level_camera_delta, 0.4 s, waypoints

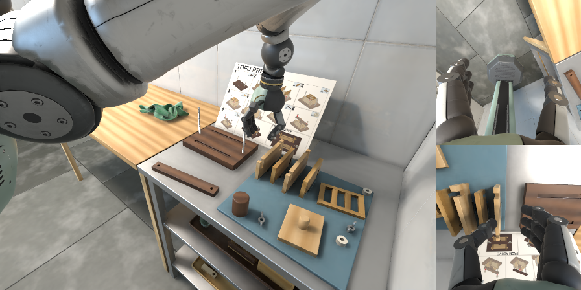R 136 330 568, -4 100 4, -84 -5 53, 42, tips 0 -30 146, 23 30 147, 0 30 147, -23 30 147. L -498 295 584, 0 100 0, 97 0 22, 126, tips 0 76 145, 23 -74 147, 0 -74 147, -23 -74 147. Base. Camera 483, 0 55 83, 100 0 0

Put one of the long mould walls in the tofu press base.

R519512494500510501483t500508500i500490500m500490500r500490500 L500500500500500500500 B500500500
